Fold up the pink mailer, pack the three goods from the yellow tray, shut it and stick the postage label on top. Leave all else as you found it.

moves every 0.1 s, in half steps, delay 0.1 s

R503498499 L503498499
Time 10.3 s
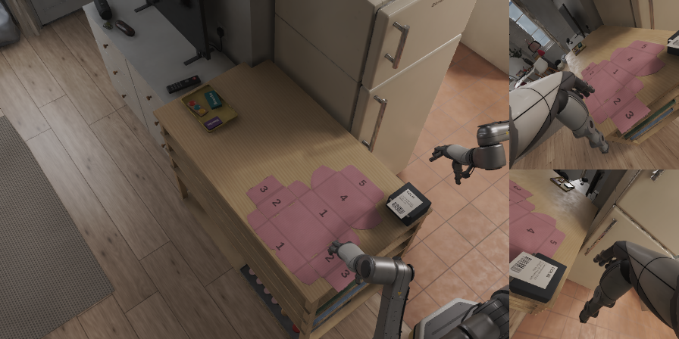C557 R666874496500600500451500587104t509490633i525612635m507613635r489613631e757834510 L570874407500600500549500413104t509510633i525388635m506387635r489387631e589880317

R503494499 L503494499
R503486499e498490499 L503484499e500486500
R504474499e497476501 L504472499e500474500
R504462499e497464501 L504462499e500462500
R504452499e498458499 L504452499e500454500
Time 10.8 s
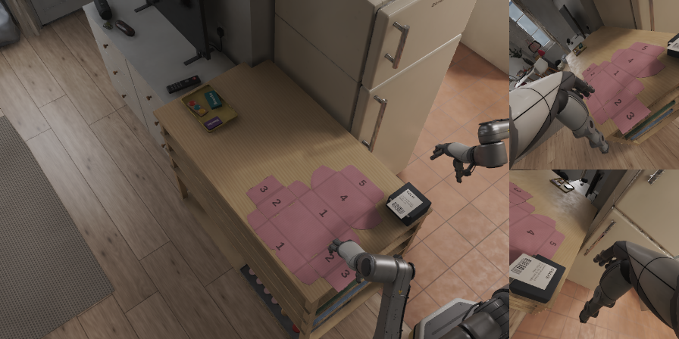C557 R666870496500600500451500587104t509490633i525612635m507613635r489613631e757831510 L570870407500600500549500413104t509510633i525388635m506387635r489387631e589877317

R503448499e497456497 L503446499e499450502
R503452499e496460499 L503452499e499454502
R503458499e497464501 L503458499e499460502
R502460501e497462501 L503458499e500460500
R503458499e497460501 L504456499e500458500
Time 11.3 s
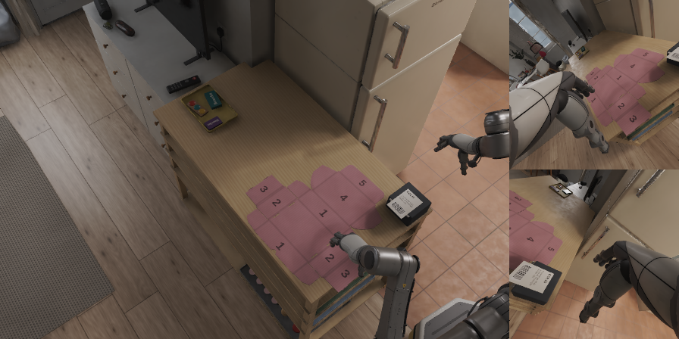C557 R666858496500600500451500587104t509490633i525612635m507613635r489613631e757820510 L570857407500600500549500413104t509510633i525388635m506387635r489387631e589864317

R504454499e498458499 L504454499e500454500
R504458499e498462499 L503456499e500458500
R503462499e497464501 L503460499e500462500
R503460499e497462501 L503458499e500460500
R503456499e498460499 L504456499e500456500
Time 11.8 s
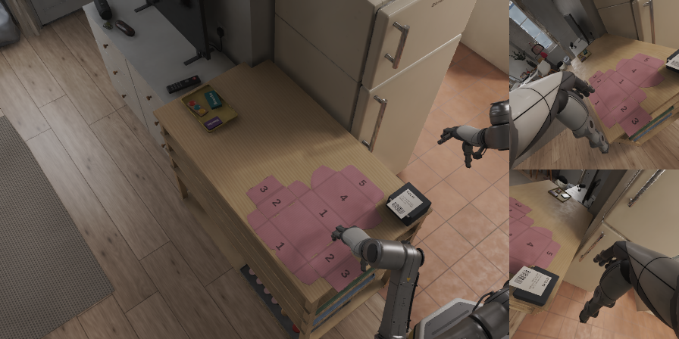C557 R666847496500600500451500587104t509490633i525612635m507613635r489613631e757808510 L570846407500600500549500413104t509510633i525388635m506387635r489387631e589853317

R504460499e497464501 L504462499e500462500
R504460499e497462501 L504458499e500460500
R503456499e497460501 L503454499e500456500
R503458499e497462501 L503460499e500460500
R503470499e497468503 L503470499e501468498
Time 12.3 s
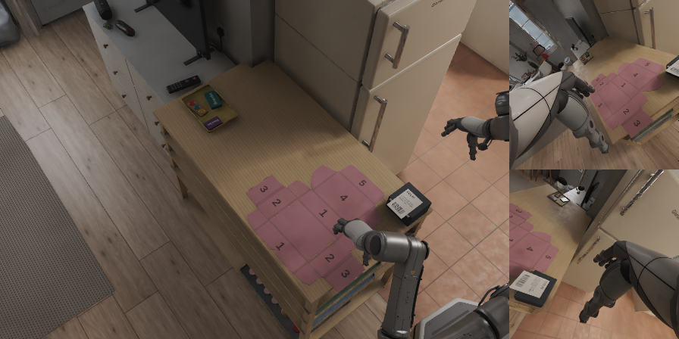C557 R666835496500600500451500587104t509490633i525612635m507613635r489613631e757797510 L570835407500600500549500413104t509510633i525388635m506387635r489387631e589842317

R503484499e497480501 L504482499
hold
hold
hold
R504496499
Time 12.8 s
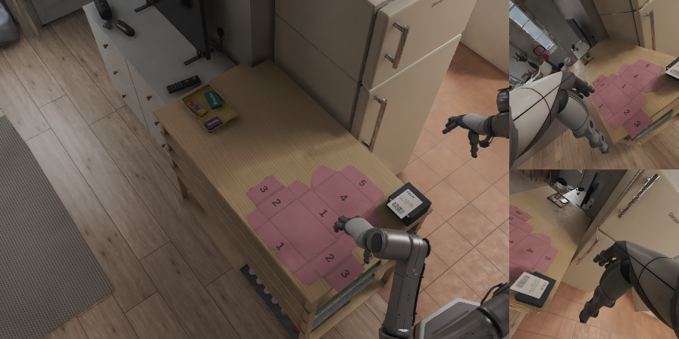C557 R666832496500600500451500587104t509490633i525612635m507613635r489613631e757792510 L570832407500600500549500413104t509510633i525388635m506387635r489387631e589838317

hold
B500501500
B499504499
B498509497
B497515496
B496520495
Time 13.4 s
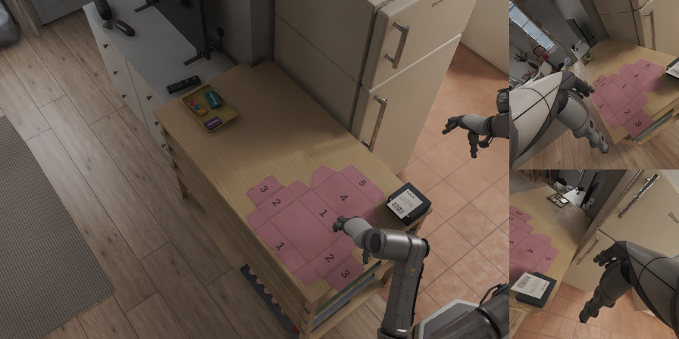C557 R665832495500600500451500587104t509490633i525612635m507613635r489613631e756792509 L569832406500600500549500413104t509510633i525388635m506387635r489387631e588838316

B495525494
B494529492
B493534491
B493539490
B492543489
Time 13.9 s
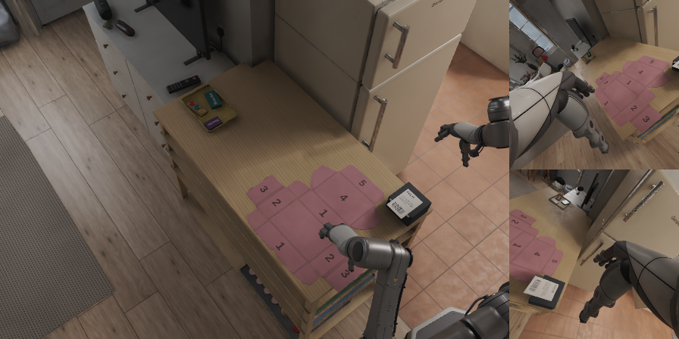C557 R656832486500600500454500589104t509490633i525612635m507613635r489613631e748792499 L558832400500600500546500411104t509510633i525388635m506387635r489387631e575838311

B491546487
B491550487
B490553486
B489556485
B489559484
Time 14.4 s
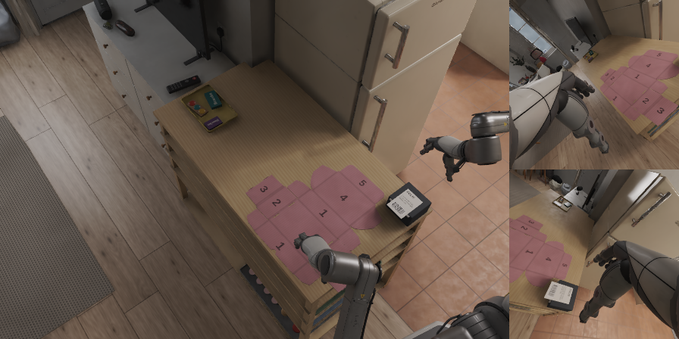C557 R640832472500600500458500591104t509490633i525612635m507613635r489613631e734792481 L538832392500600500542500409104t509510633i525388635m506387635r489387631e552838301

B489562484
B488563484
B488564483
B488565483
B488566483
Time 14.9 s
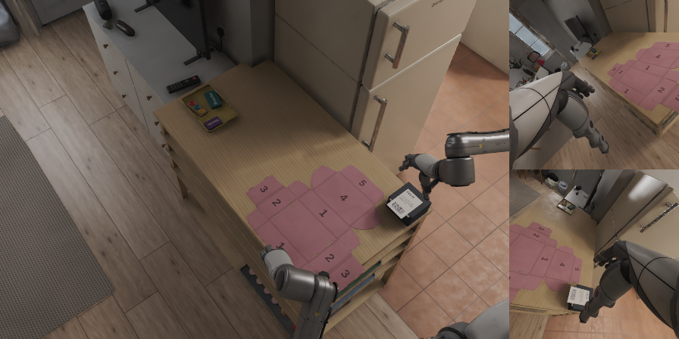C557 R619832456500600500464500593104t509490633i525612635m507613635r489613631e714792459 L512832382500600500536500407104t509510633i525388635m506387635r489387631e521838291

B487566482
B487566482
B488565483
B488565483
B488563483
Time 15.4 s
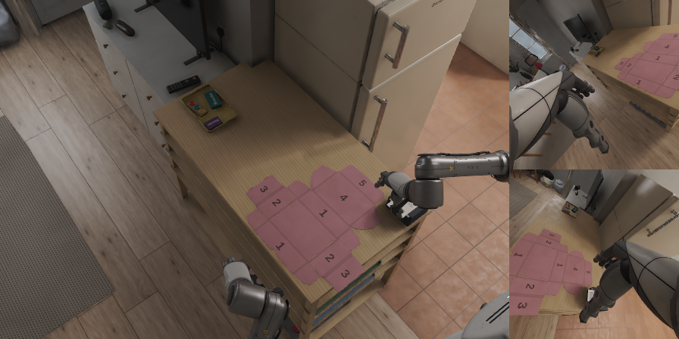C557 R596832440500600500470500595104t509490633i525612635m507613635r489613631e691792437 L484832373500600500530500405104t509510633i525388635m506387635r489387631e487838283

B488561484
B489558485
B490556485
B490554486
L503498499 B490550487
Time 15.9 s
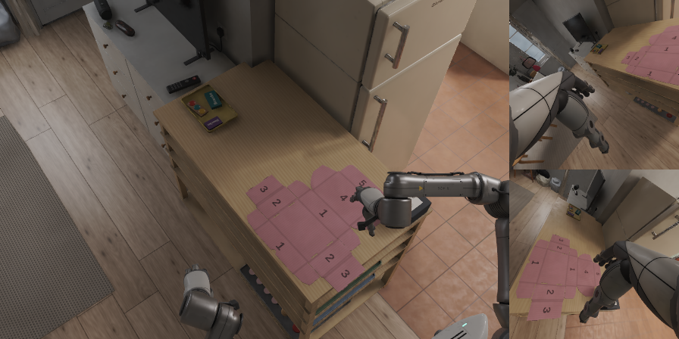C557 R575832428500600500476500597104t509490633i525612635m507613635r489613631e669792418 L459832368500600500524500403104t509510633i525388635m506387635r489387631e456837277

B491546488
B492542489
B493539490
B494534491
B494529492
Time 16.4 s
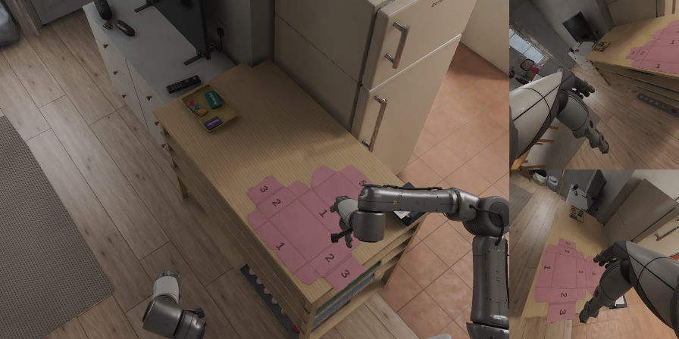C557 R559832419500600500480500598104t509490633i525612635m507613635r489613631e652792405 L440832364500600500520500402104t509510633i525388635m506387635r489387631e432837273

B495524493
B496520494
B497515496
B498509498
B499504499
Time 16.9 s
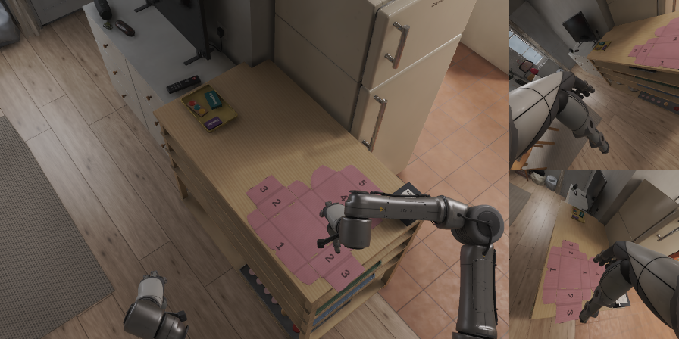C557 R551832415500600500482500598104t509490633i525612635m507613635r489613631e643792399 L432832363500600500518500402104t509510633i525388635m506387635r489387631e420837272

B500503498
B501506495
B501511492
B501516488
B502521484
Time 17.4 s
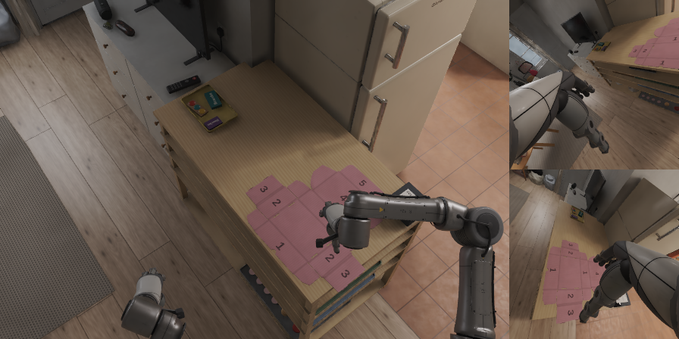C557 R551832416500600500484500599104t509490633i525612635m507613635r489613631e641792397 L430832365500600500516500401104t509510633i525388635m506387635r489387631e417838274

B503525480
B504530476
B504534473
B504539469
B505542466
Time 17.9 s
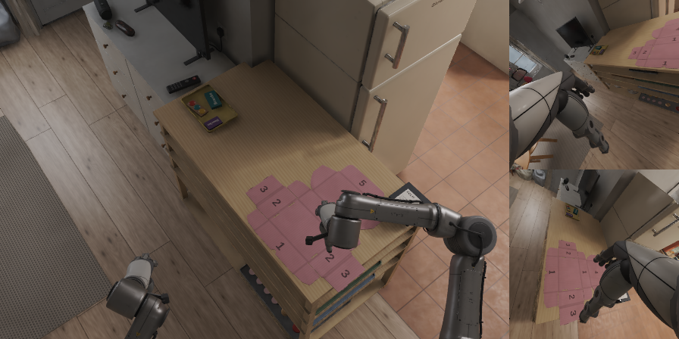C557 R547832417500600500493500600104t509490633i525612635m507613635r489613631e636792391 L422832377500600500507500400104t509510633i525388635m506387635r489387631e402838286

B506546463
B506550461
B506553458
B507555456
B508558455
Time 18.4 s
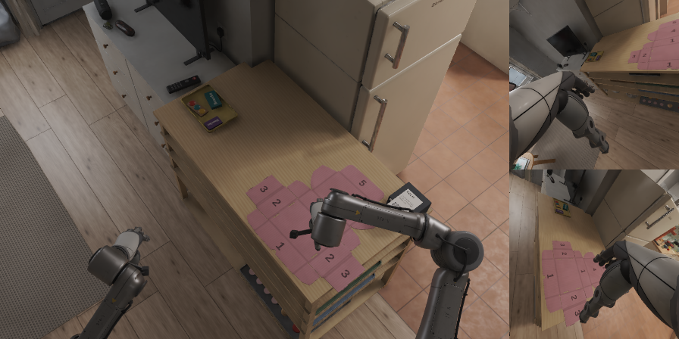C557 R540832419500600500508500600104t509490633i525612635m507613635r489613631e625792380 L411832399500600500492500400104t509510633i525388635m506387635r489387631e379838311

B508560453
B508562451
B508564449
B509565448
B509565448
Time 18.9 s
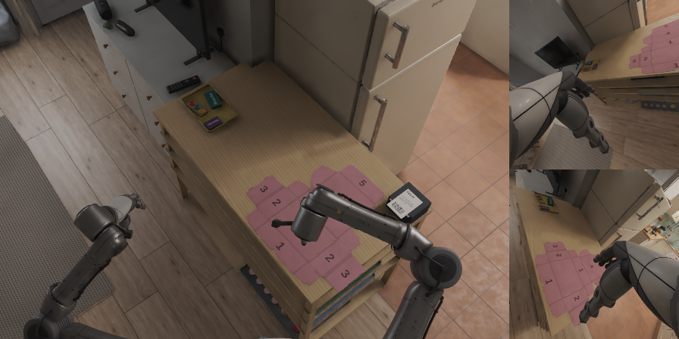C557 R533832423500600500526500596104t509490633i525612635m507613635r489613631e610792370 L403832427500600500474500404104t509510633i525388635m506387635r489387631e355838346

B509565448
B509566448
B509566448
B508565449
B508563450
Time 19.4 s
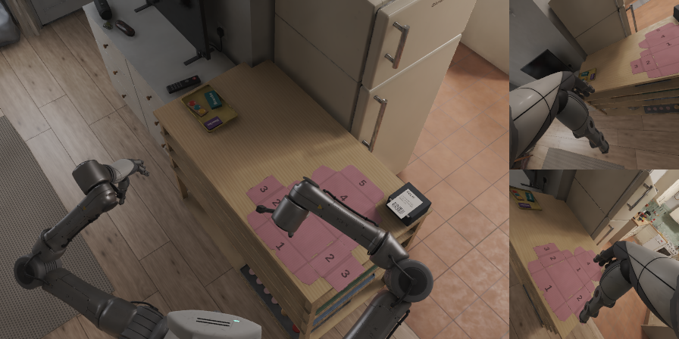C557 R527832429500600500545500589104t509490633i525612635m507613635r489613631e591792362 L400832460500600500455500411104t509510633i525388635m506387635r489387631e337837390

B508562451
B508560452
B508558454
B508556456
B507553458
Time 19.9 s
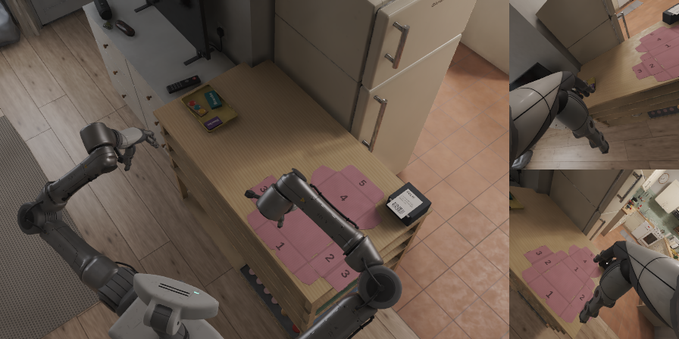C557 R522832436500600500561500580104t509490633i525612635m507613635r489613631e573792357 L403832489500600500439500421104t509510633i525388635m506387635r489387631e328837432

B506549460
B505546463
B505543467
B504539469
B504534472
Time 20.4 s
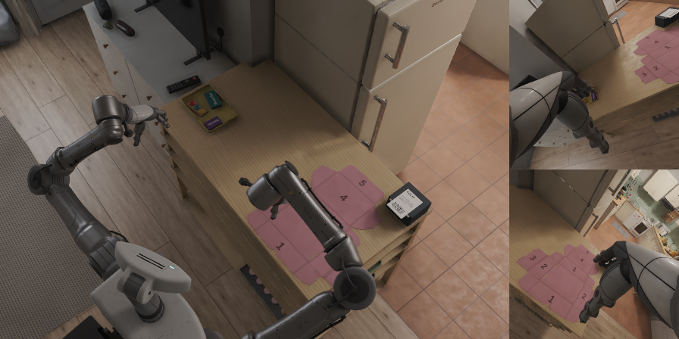C557 R519832442500600500571500570104t509490633i525612635m507613635r489613631e558792357 L408832511500600500429500430104t509510633i525388635m506387635r489387631e327837467

B503530476
B503526480
B502521484
B502516487
B501512491
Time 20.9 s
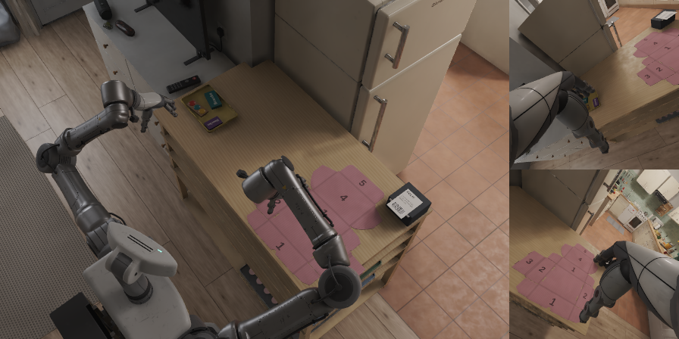C557 R518832445500600500577500564104t509490633i525612635m507613635r489613631e549792357 L413832523500600500423500436104t509510633i525388635m506387635r489387631e328837487

B500507495
hold
hold
hold
hold
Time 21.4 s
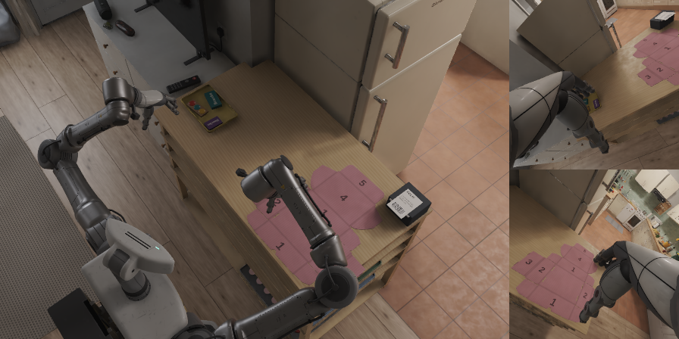C557 R518832445500600500578500563104t509490633i525612635m507613635r489613631e547792357 L414832525500600500422500437104t509510633i525388635m506387635r489387631e329837491

hold
hold
hold
hold
hold
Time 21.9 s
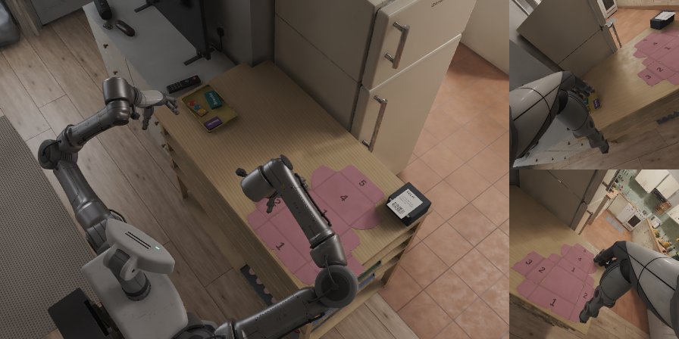C557 R518832446500600500578500563104t509490633i525612635m507613635r489613631e547792358 L414832525500600500422500437104t509510633i525388635m506387635r489387631e329838491

R497500497501500503500
R492504499502500507500
R480508502504500514500e504510501
R469514504507500522500e505510498
R458516507510500533500e508514494
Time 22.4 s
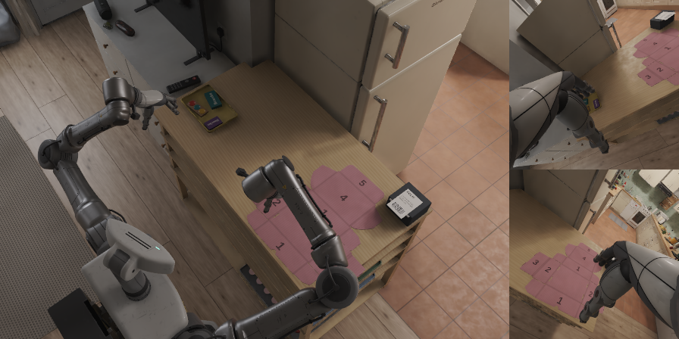C557 R514834447492600502577505563104t509490633i525612635m507613635r489613631e547793358 L414832525500600500422500437104t509510633i525388635m506387635r489387631e329838491

R445516507512502544500e511520491
R434514507514504553500e512524489
R425506510515508562500e515530488
R420494511515514573500e515536486
R418478512513520585500e516538484
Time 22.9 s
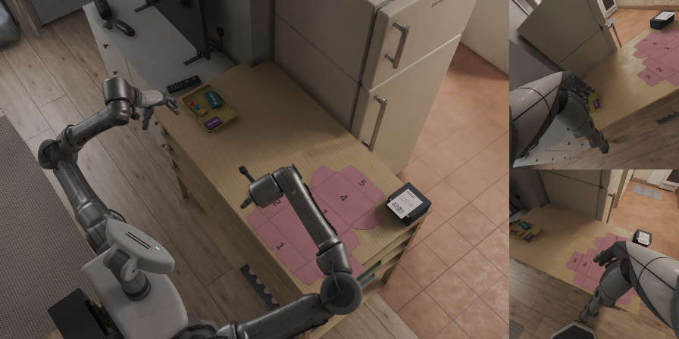C557 R495837451448584515571533562104t509490633i525612635m507613635r489613631e550798355 L414832525500600500422500437104t509510633i525388635m506387635r489387631e329838491

R423460514510526594500e517540482
R437440519506534601500e517542482
R456426523503540611500e517550480
R480416529495546619500e517554480
R506414532489550625500e515554482
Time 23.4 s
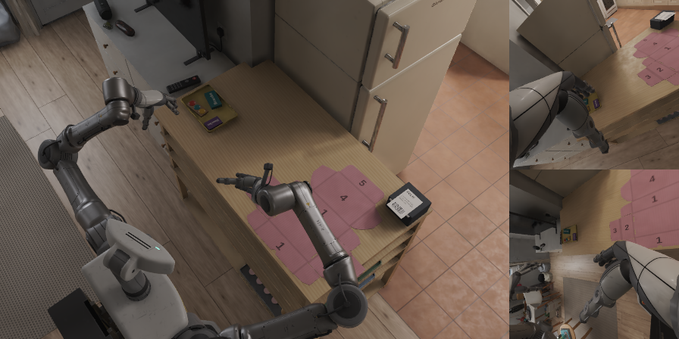C557 R477819458410511543533581548104t509490633i525612635m507613635r489613631e554808350 L414832525500600500422500437104t509510633i525388635m506387635r489387631e329838491

R531422534483550631500e511554485
R554438533475550635500e511558487
R572460531470548638500
R582486526467546641500
R589512518466544645500
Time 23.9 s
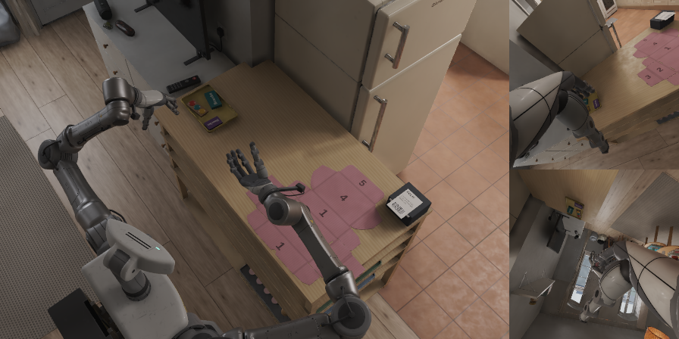C557 R492800470477446581442575533104t509490633i525612635m507613635r489613631e557820346 L414832525500600500422500437104t509510633i525388635m506387635r489387631e329838491

R592538508468542645500e503564499
R589564499471540642500e501556498
R584584490475542637500e499554496
R576598481478544632500e497556497
R565608469482546623500e498548493
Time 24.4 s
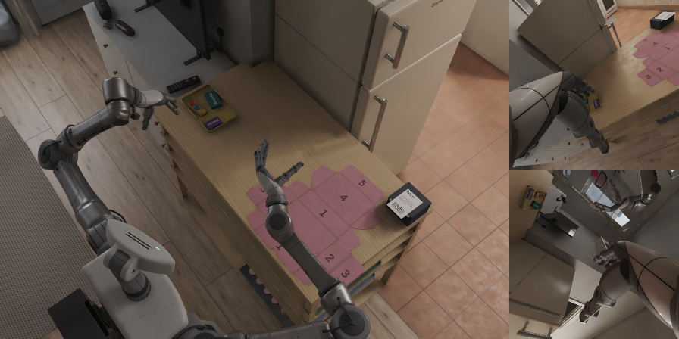C557 R520818471557501582420479555104t509490633i525612635m507613635r489613631e558834344 L414832525500600500422500437104t509510633i525388635m506387635r489387631e329838491

R554616459485548613500e496546494
R543616453488552604500e495542496
R533610448489554594500e495538496
R524606443489552581500e496534494
R516594440491552569500e495530496
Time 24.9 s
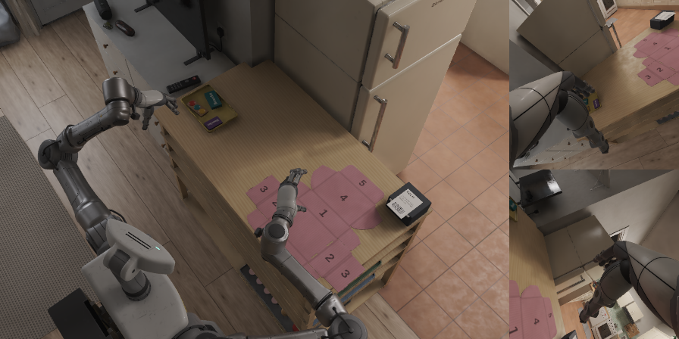C557 R532852459551569551498441581104t509490633i525612635m506613635r489613631e557846341 L414832525500600500422500437104t509510633i525388635m506387635r489387631e329838491

R510582440491550556500e494530500
R505572442493546546500e493526502
R503558448493540538500e496518499
R501546454494534530500e496516501
R500536462495526521500e496514501
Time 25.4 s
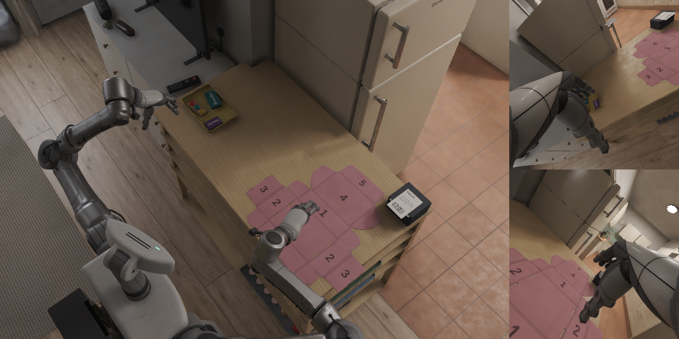C557 R534873443530591529556458572104t509490633i525612635m506613635r489613631e556854339 L414832525500600500422500437104t509510633i525388635m506387635r489387631e329838491

R499524472495518513500e497506501
R499514483497512508500e499502504
R499504491
hold
hold
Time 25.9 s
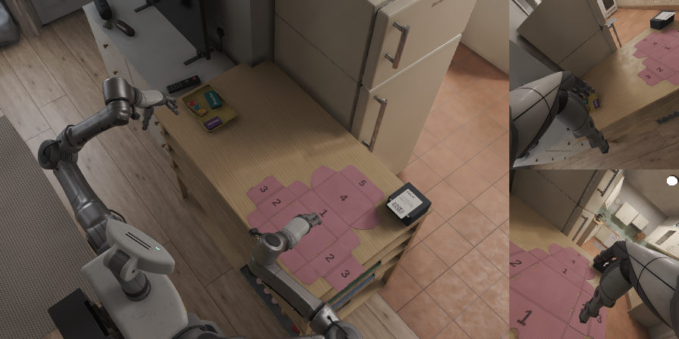C557 R534878438525594524568466565104t509490633i525612635m506613635r489613631e555856338 L414832525500600500422500437104t509510633i525388635m506387635r489387631e329838491

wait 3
R499498496
hold
R499498496
hold
hold
R492510499501502498500 L530516500493500496500
R482522502503504497500 L561538502485500489500
R477532505506504494500 L583552503478500484500
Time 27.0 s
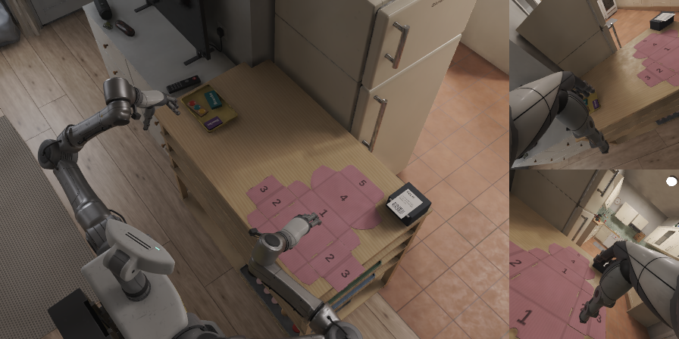C557 R533878438525594524568465565104t509490633i525612635m506613635r489613631e555857339 L416833525501600498422499437104t509510633i525388635m506387635r489387631e329837492

R474536508507502492500 L596558503476500483500
R473538506506504494500 L601562502475500481500
R473538506506504494500e482532523 L601562502475500479500e547530529
R472538507507502492500e482530523 L600562504475500479500e561556531
R472538507506502494500e480532523 L602564505475500479500
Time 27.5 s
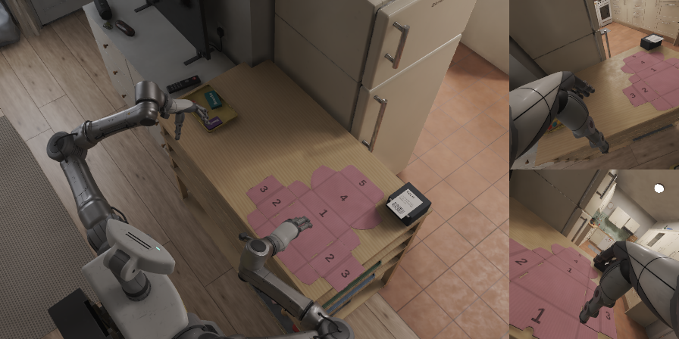C557 R526888441532590528568457560104t509490633i525612635m506613635r489613631e550866345 L442850526515596475422496438104t509510633i525388635m506387635r489387631e338837497

R475540506506504494500e478534520 L602566503475500479500
R477540505504504493500 L603564501475500481500
R479540506504502493500 L603564501475500481500
R479540506506502494500 L603564501475500479500
R479540506506502496500 L603564501475498479500
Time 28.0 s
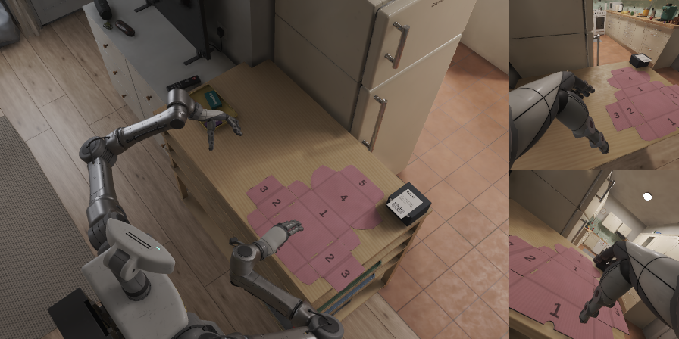C557 R520899443539586532566449556104t509490633i525612635m506613635r489613631e545876350 L471867527530583452420494440104t509510633i525388635m506387635r489387631e358857504

R481540506506502496500e481524513 L603566501475498481500
R485540506504502495500e485518512 L603568501475500481500
R490542505504502495500e485520506 L603566501475500481500
R490544505504500495500e482524502 L603566501475498481500
R490544505506500496500e482522502 L602568499474498483500
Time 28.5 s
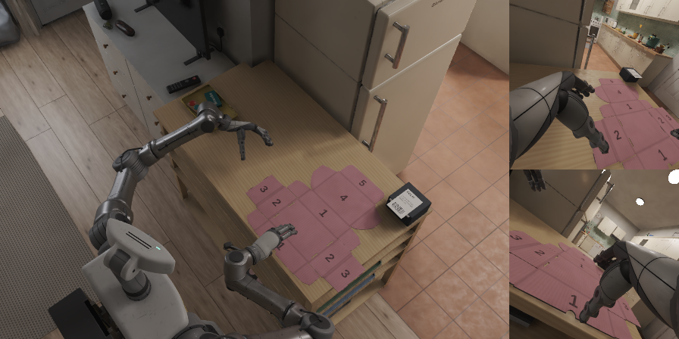C557 R516911446544583535564444552104t509490633i525612635m506613635r489613631e539883353 L499884527542562434419493442104t509510633i525388635m506387635r489387631e383875502

R492544504e484520503 L597572495474498483500
R497544503503500497500e487518500 L589574492475498481500
R497538501e489516501 L568570485476496483500
R497530501503500499500 L547562480477496486500
R500520500503500499500 L527548482482498490500
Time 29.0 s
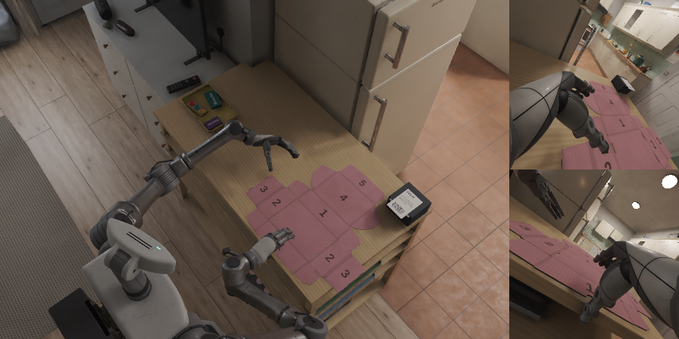C557 R514923448547580537562440550104t509488633i525612635m506613635r489613631e535888353 L524903526550536422418492444104t509510633i525388635m506387635r489387631e410884494

R500512500t500502501 L514532484489498494500
L506516489495498496500
R499502497
hold
L499498496
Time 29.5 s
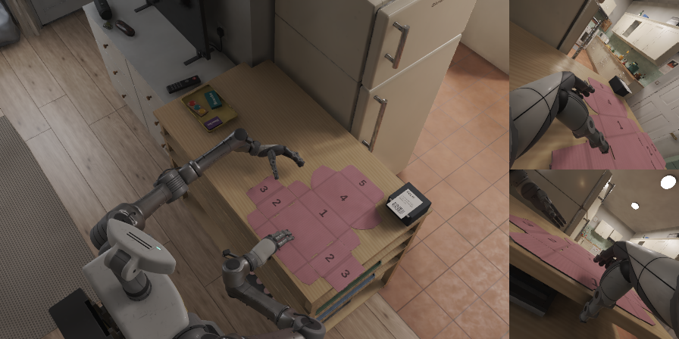C557 R514927448548579538562439549104t509490633i525612635m506613635r489613631e534890353 L528911523553525419418492444104t509510633i525388635m506387635r489387631e416887489

hold
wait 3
L499496496
L498494493
hold
hold
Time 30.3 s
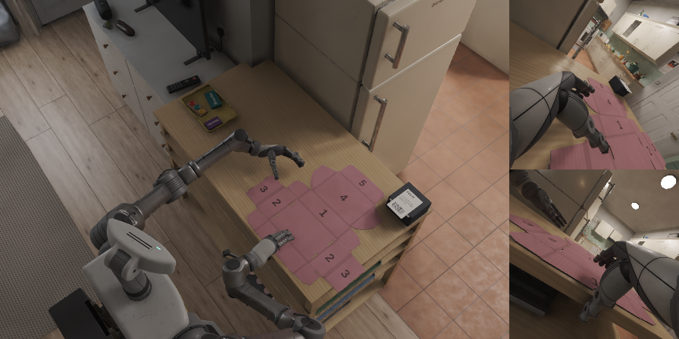C557 R514927448548579538562439549104t509490633i525612635m506613635r489613631e534890353 L528910522553525419418492443104t509510633i525388635m506387635r489387631e416888489

hold
R498516495501500498500
R496532494
R498534495e492508497
R499528496t500499500
